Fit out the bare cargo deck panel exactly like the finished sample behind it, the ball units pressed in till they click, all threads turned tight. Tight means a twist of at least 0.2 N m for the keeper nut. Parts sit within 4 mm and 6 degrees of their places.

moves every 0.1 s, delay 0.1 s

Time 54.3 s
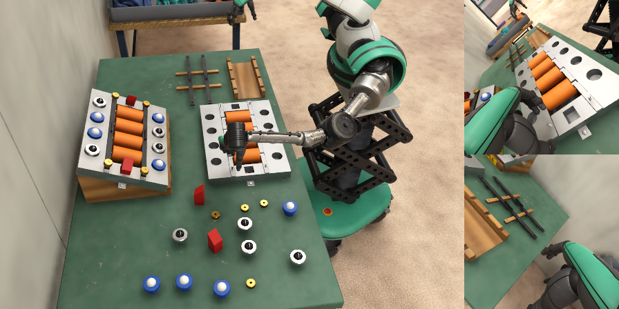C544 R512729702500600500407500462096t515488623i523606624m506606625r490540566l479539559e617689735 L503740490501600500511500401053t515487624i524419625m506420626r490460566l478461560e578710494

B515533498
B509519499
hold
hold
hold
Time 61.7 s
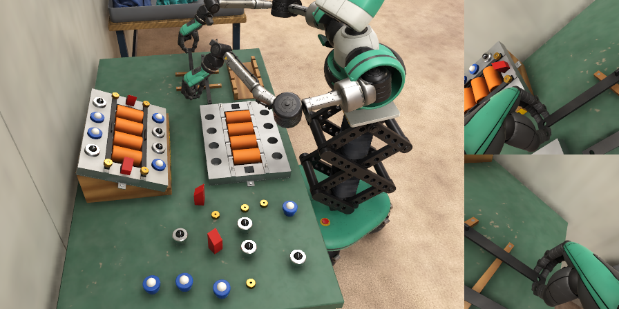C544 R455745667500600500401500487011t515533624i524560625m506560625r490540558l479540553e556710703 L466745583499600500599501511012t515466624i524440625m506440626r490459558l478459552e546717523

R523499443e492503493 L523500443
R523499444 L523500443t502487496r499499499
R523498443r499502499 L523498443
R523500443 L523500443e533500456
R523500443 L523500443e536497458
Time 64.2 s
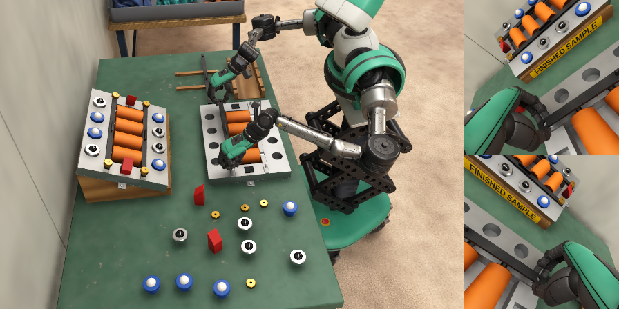C544 R490749580500600500401500487011t515533624i524560625m506560625r490543556l478541551e534717666 L500750497501600500599499512012t515466624i524440625m506440626r489458556l478458551e603710466

R500505500 L501505501
R500506500 L501505501
R500506500 L500506500
R500506500 L500506500
hold
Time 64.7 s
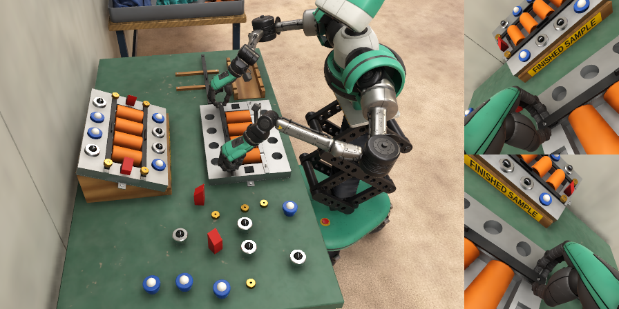C544 R490752580500600500401500487011t515533624i524560625m506560625r490543556l478541551e534719666 L501753497501600500599499512012t515466624i524440625m506440626r489458556l478458551e603710466

hold
hold
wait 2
R500500500t501506499i499497499m500497499 L500500500t501494498i499503499m500504498
R500501500t500501500i500500501m500499500 L500501500t499500500i500501500m500501500
Rt500499500i500501500m500501500 Lt500501500i500499500m500499500
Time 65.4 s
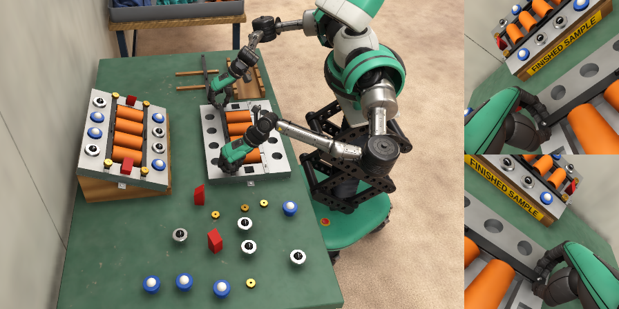C544 R490753580500600500401500487012t515532624i523560625m506560625r490543556l478541551e535719666 L501754497500600500599500512013t515467624i524440625m506440625r489458556l478458551e603711466

R501499500t500499500i500502500m500502500 L501499500t500501500i500498500m500498500
R501498500t500498499i500502499m500503499 Lt500502500i500497500m500497500
R500496501t500498500i500503500m500503500 L500497500t500503500i500497500m500497500
R500488503t500497500i500504500m500504500r500499501l500499501 L500486501t500504500i500496500m500496500r500501502l500501501
R499479509r500499502l501498503 L499476506t500502500i500498500m500498500r500502506l501502505
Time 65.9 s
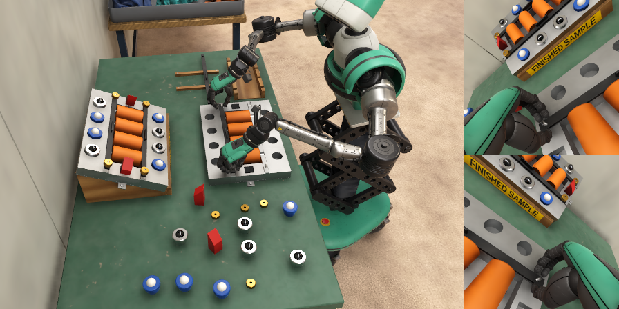C544 R490752580500600500401500487019t514530624i523563625m506563625r490543556l478541551e535719666 L501753497501600500599499512019t515470624i524436625m506436626r489458556l478458551e603711466

R495479527t500496500i500504500m500504500r500498506l501498505 L496476524t500504500i500496500m500496500l500501504
R490486548i500503500m500503500r500499504e512491538 L491485545l500501503e469511510
R486493562e520492549 L487493561r500500502l500500502
R485495566t501499500r500498503l500500502e525493549 L485497567r500500502
R486499566r500498503e528495547 L486500568l501500502
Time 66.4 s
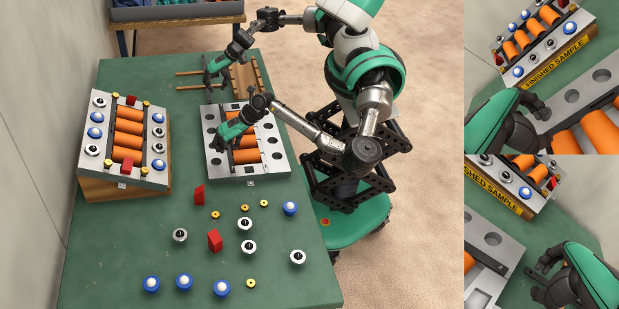C544 R485745600500600499401500487027t514525624i523568625m506568625r490541561l479539556e539715680 L496745515501600500599499512028t514474624i524432625m506432626r490460563l478460556e592714470

R486499566501500500500r500499503l500500502e530494543 L486500567r500500502
R486500566e531493539 L486500567r500500502l501500502
R486498566r500501501l501500502 L485499568501500501500
R486500566r500501501 L486500568
R486499566r500501501 L486499568
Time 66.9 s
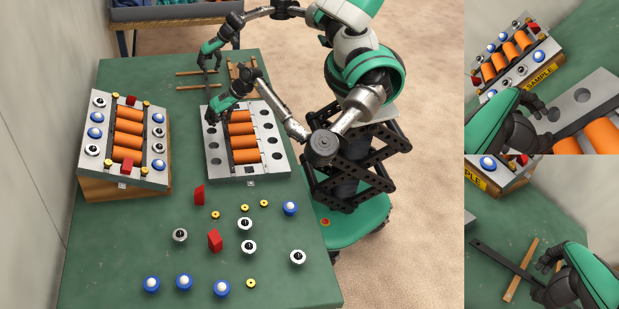C544 R478745634500600500401500487028t515525624i523568625m506568625r490540565l479539559e554712701 L489745550500600500599500512028t514475624i524432625m506432626r490460565l479460559e567722487

R486500566 L486500567l500501501e464498551
R486500566r500500501 L486500567e469494553
R486499565 L486500567e473493555
R487500562 L487500564
R490502551 L489502552
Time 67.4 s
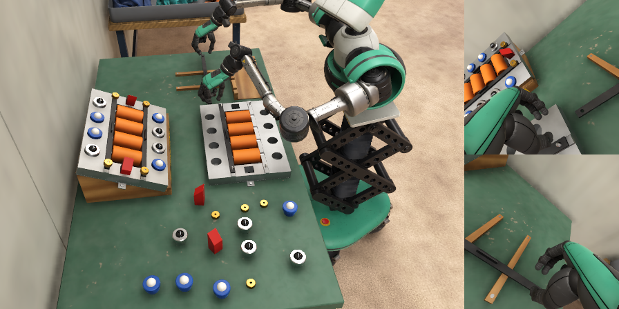C544 R470745667500600500401500487028t515525624i523568625m506568625r490540566l479539560e567708711 L482745584500600500599500512028t514475624i524432625m506432626r490460566l478461560e550721513

R492501538 L492502538
R495501520 L496501520
R499500507
hold
L500500499
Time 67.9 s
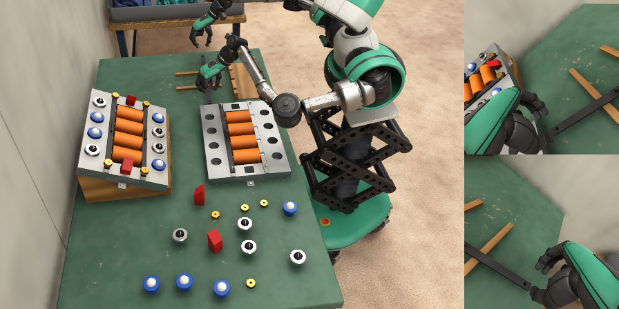C544 R467746681500600500401500487028t515525624i523568625m506568625r490540566l479539560e570707713 L479746598500600500599500512028t514475624i524432625m506432626r490460566l478461560e545719529

hold
R500500500
R500505500 L500506499500500499500
R500515500 L499516499
R500525500500501499500 L498525499
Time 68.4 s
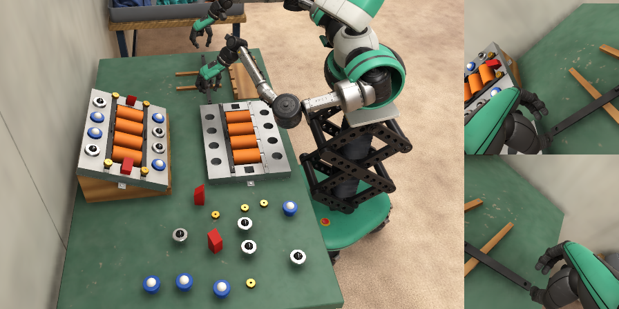C544 R467747681500600500401500487028t515525624i523568625m506568625r490540566l479539560e571707713 L479747597500600500599500512028t514475624i524432625m506432626r490460566l478461560e545720528

R500529500 L499528499500501500500
R500527499 L499526499
R500521500 L500522499e503506498
R500513500 L500514500e501503499
R501506500
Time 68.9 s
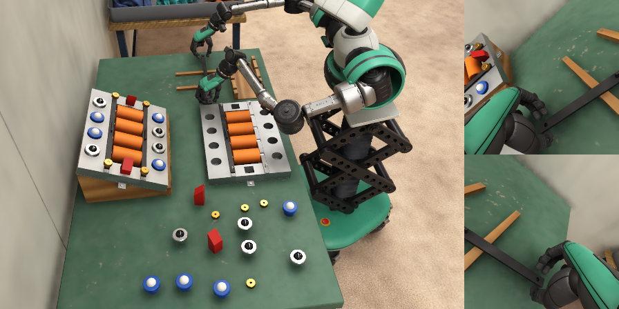C544 R467760681501600500401501488028t515525624i523568625m506568625r490540566l479539560e571710713 L478760597501600500599499511028t514475624i524432625m506432626r490460566l478461560e547725528

L501502500
R500499500
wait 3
R500499499
hold
hold
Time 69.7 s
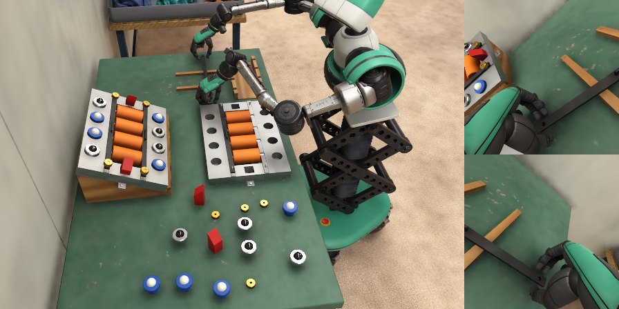C544 R467760681501600500401501488028t515525624i523568625m506568625r490540566l479539560e571710713 L478761597500600500599500511028t514475624i524432625m506432626r490460566l478461560e547725527

R501499500
hold
Rt500503500i500497500m500497500 Lt501497500i500503500m500504500
Rt500505500i500495500m500495500 Lt501495500i500505500m500506500
Ri500495500m500495500 Li500505500m500506500
Rt500505500i500495500m500495500 Lt500496500i500505500m500506499
Rt500504500i500495500m500495500 Lt500496500i500505500m500506499
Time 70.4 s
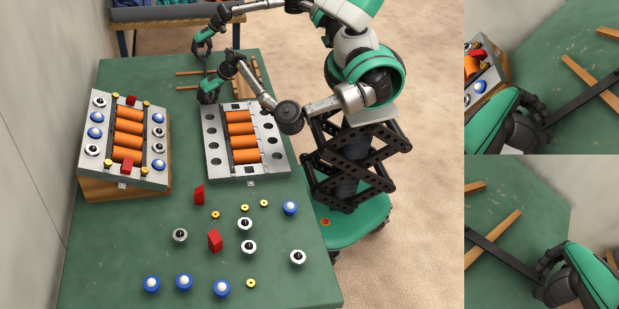C544 R467760680501600500401501488018t515530624i523563625m506563625r490540566l479539560e571710713 L478761597500600500599500511018t515470624i524436625m506438626r490460566l478461560e547725527

Rt500504500i500495500m500495500 Lt500496500i500506500m500506500
Rt499500500m500499500 Lt500501500i500506500m500500499
Rt500505498i500498499m500498498r500500499 Lt500495498i499502499m500502498l500500499
R500500500t501511496i499497498m500496497r500500497l500500498 Lt501489497i499502499m500503498r500500497l501500498
Rt501514496i499495498m500495498 Lt501485496i499503498m499506498l501499497
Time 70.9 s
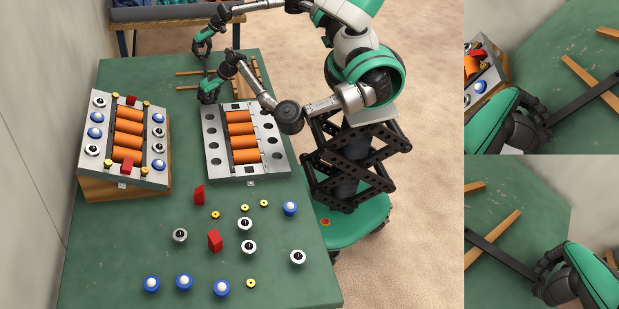C544 R467760680501600500401501488013t515532624i524559626m506560625r490540566l479539559e571710713 L478761597500600500599500511013t515469624i524441626m506441625r490460566l478461559e547725527

R500498500m500495498r500500497l501500497 L500497500t501487496i499505498r500500497
R500488500i499494498r500500497 L500488500t501487496i499506497m499507497r500500497l501499497
R501477498t501511497r500500497l501501497 L501477498
R505465492m499494498r500500497 L505465492i499506498r500500497l500500498
R510460482e502489502 L510461482r500499497l500500498
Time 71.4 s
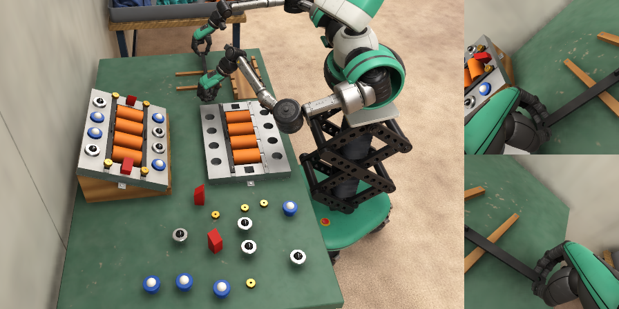C544 R467755680501600500401501488012t515533624i524560625m506560625r490540561l479540555e571709713 L478755597500600500599500511012t515467624i524441625m506441625r490460561l479460555e547724527

R518469467r500501497l500500498 L517470466
R524483453 L524484453r500499497l500499498e513500455
R528496445 L528495445e520505447
R528498444r500501498l500501498 L528498443e525505447
R529500445 L528500443r500499499l500499499e530505449
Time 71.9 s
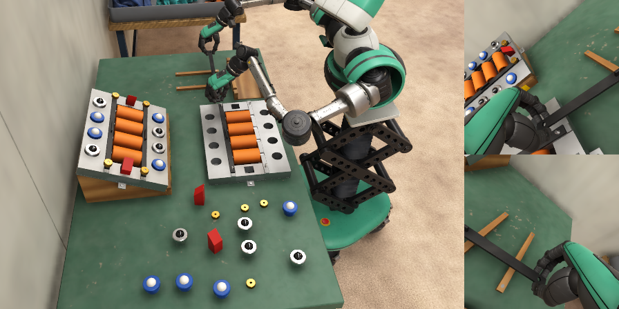C544 R478745660500600500401500488012t515533624i523560625m506560625r490541558l479540553e571706713 L489745577500600500599500511012t515467624i524441625m506441625r490459557l478459552e551722510

R529499445 L529500444e535502451
R529499445r499501499l500501499 L529500444499499499500e540499452
R528499445 L529500444r500499499l500500499e544495454
R528500445 L528500444e549491455
R528500445 L528500443
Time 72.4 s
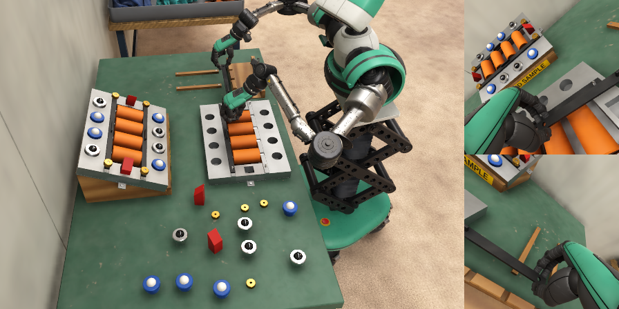C544 R493744632500600500401501488012t515533624i523560625m506560625r490542556l478542551e563710708 L503745549500600500599500512012t515467624i524441625m506441625r490458556l478458551e570723485

R528499445500499500500 L528499444500500500500
R528499445 L529499444
R529500445e467508461 L529499444
R529500446e468506456 L528500445
R527500448e471505453 L527500447499500500500
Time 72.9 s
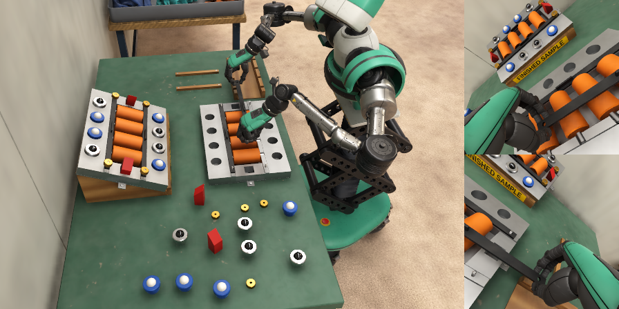C544 R507745604500600500401500487012t516533624i523560625m506560625r490542556l478542551e547715692 L517745520500600500599500511012t515467624i524441625m506441625r490457556l478459551e601711467

R525502452e475506453 L525501451
R520505462e483505462 L520504461t500488497m500508497
R514507474 L514507472
R507504487 L507504485
R502502496
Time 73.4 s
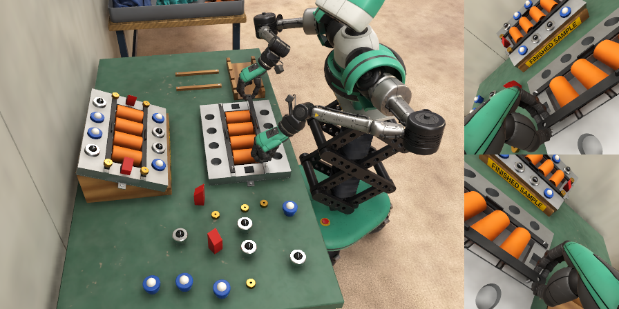C544 R518747584500600501401501487012t516533624i523560625m506560625r490542556l478542551e536718672 L528747501500600500599500512012t515468624i524441625m506441625r490457556l478459551e628688466

R500500500
L500499500
hold
R500501501 L501502500
R499504501 L501505500
R499505501 L501506500
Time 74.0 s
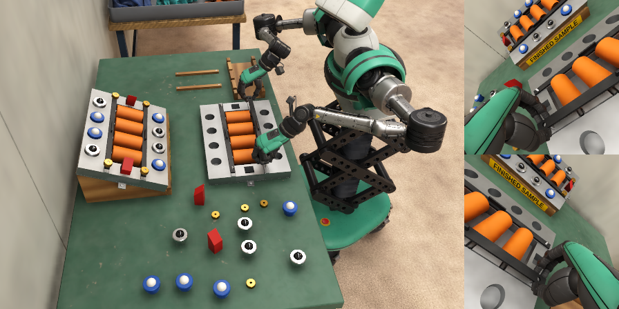C544 R518747584501600500401501487012t516533624i523560625m506560625r490542556l478542551e536718670 L528748500500600500599500512012t515468625i524441625m506441625r490457556l478459551e629687467

R500504500 L501505500
R500504500 L501505500
R500504500 L500505500
R500505501 L500505500
R500506501 L500505500
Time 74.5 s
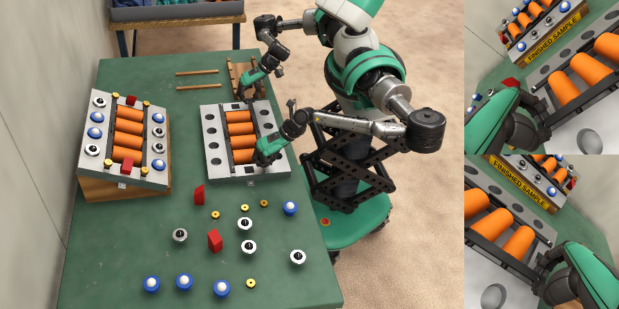C544 R517750584501600500401501487012t516533624i523559625m506560625r490542556l478542551e536720671 L528751500500600500599500512012t515468625i524441625m506441625r490457556l478459551e628688467

R500507500 L500506500
R500506500 L500506500
hold
hold
hold
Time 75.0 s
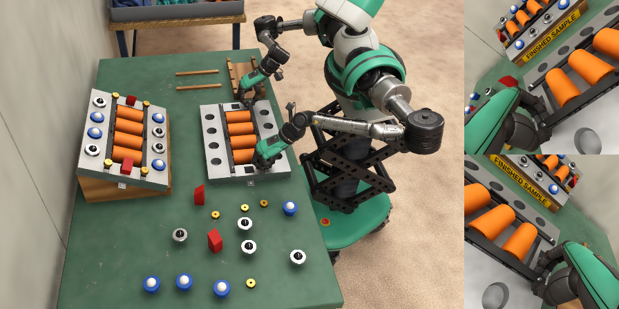C544 R517753584501600500401501487012t516533624i523559625m506559625r490542556l478542551e537721671 L528754500500600500599500512012t515468625i524441625m506441625r490457556l478459551e628688466

R500500501t500506498i500497499m500497499 L500501500t500493498i499502499m500504498
R500501501t499500500i500499500m500499500 Lt500499500i500501500m500501500
Rt500499500i500501500m500501500 Lt500501500i500499500m500499500
R500499500t500499500i500502500m500502500 Lt500502500i500498500m500498500
Rt500498500i500503500m500503500 L501500500t500503500i500498500m500498500
R501496500t500497500i500503500m500503500 L501498500t500504500i500497500m500497500
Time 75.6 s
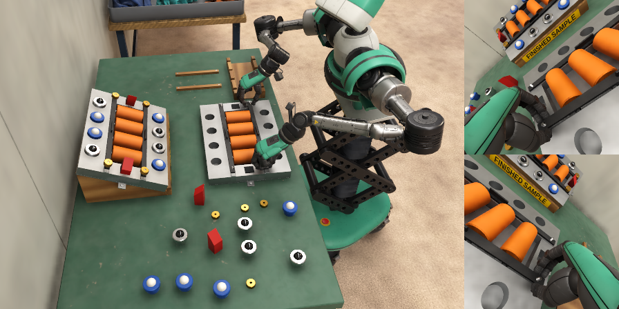C544 R517753584501600500401501487016t515531624i524561625m506561626r490542556l478542551e537721671 L528754500500600500599500512015t515469624i524439625m506439625r490457556l478459551e628688466

R501486500t500496500i500504500m500504500 L500487498t500505500i500495500m500495500r500500503l501501503
R500472502t500498500r500500503l500499503 L497477493500502500500t500502500i500498500m500497500r500501504e505500501
R496459512t500499500m500502500r500499503e497480507 L489477475500508499500t500505500i500493500m500493500r500502507l501502506
R491453524i500501500r500498507l501498506e500467522 L482485457500517499500m500494500
R486460537500497500500r500499505e510469537 L481492449500526500500i500495500r500500504l500500503
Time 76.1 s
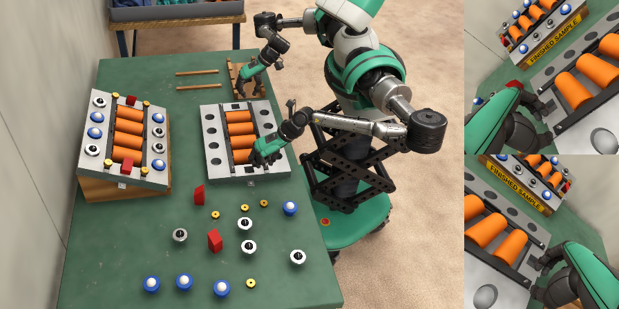C544 R516741587500600500401500487023t515527624i524566625m506566626r490541559l478541553e536717672 L525746494501600500600499504027t515475625i524433625m506432625r490459561l479461556e629688467

R483472546500494500500l500500503e522481548 L485496452500532500500r500500502l500500502
R482483555500493500500r500500502l500500502e533491555 L494498459500536500500r500500502
R482489562500492500500r500500502e543496557 L505500465500539501500l500500502
R484494566500492500500r500500502l501499502e551499556 L512505470499533501500r500500502
R486497568500493500500r500500502 L513510475499521501500r500501501
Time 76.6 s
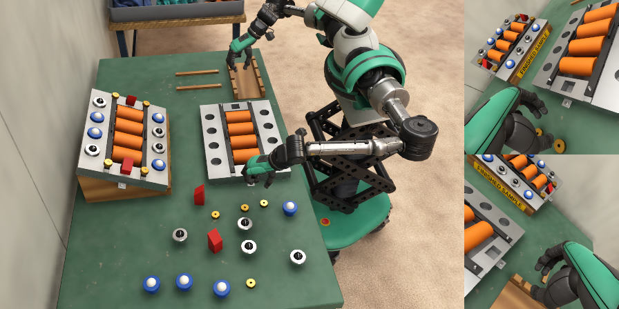C544 R507730613500600500403500476024t515527624i524566625m506566626r490540564l478540558e548708696 L522745472501600500586500449033t515477625i524430625m506429625r490459565l478461559e624693465

R490500568500493500500 L509511484499510500500
R493500568500493500500 L504506492
R496499560500494500500 L501501498500501500500
R497499548500496500500
R498500530501497500500
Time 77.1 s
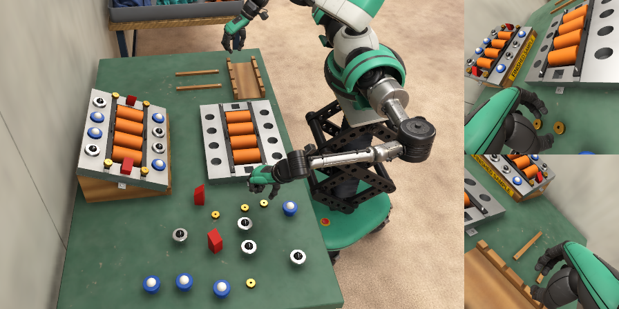C544 R503729645500600499406500465024t515527624i524566625m506566626r490540566l479539559e578702717 L525749466500600500578500438033t515477625i524430625m506429625r490460566l478460559e623695465

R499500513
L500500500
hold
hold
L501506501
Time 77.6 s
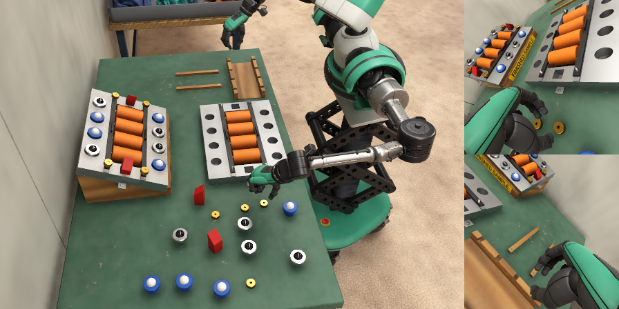C544 R503729651500600500407500463024t515527624i524566625m506566626r490540566l479539559e584699719 L525749466500600500578500438033t515477625i524430625m506429625r490460566l478460559e623695465

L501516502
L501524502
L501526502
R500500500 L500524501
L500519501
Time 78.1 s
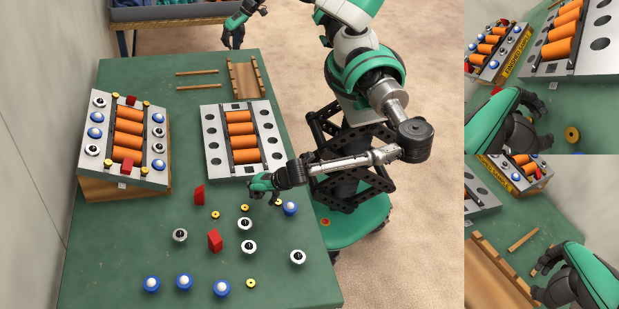C544 R503729651500600500407500463024t515527624i524566625m506566626r490540566l479539559e584699719 L525758467500600500578500438033t515477625i524430625m506429625r490460566l478460559e623695465

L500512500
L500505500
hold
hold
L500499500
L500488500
